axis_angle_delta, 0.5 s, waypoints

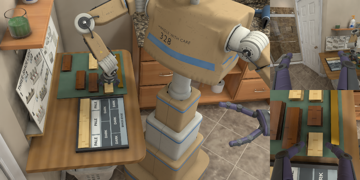R 205 -347 49, -25 -35 -90, -74 67 -5, 59, tips 0 -38 146, 0 37 147. L 371 378 467, 65 -76 -7, -76 -65 2, 126, tips 0 75 146, 0 -74 147. Base. Camera 952 498 1119, -54 -46 -71, -66 75 1

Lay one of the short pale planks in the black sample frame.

right position: 0.1 0.1 -2.4; rotation: 0.53 -0.60 0.60 0.6; gripper: 5.9; thumb: 0.0 0.0 0.0
left position: 0.0 0.0 0.0; rotation: 0.68 -0.73 -0.06 0.1
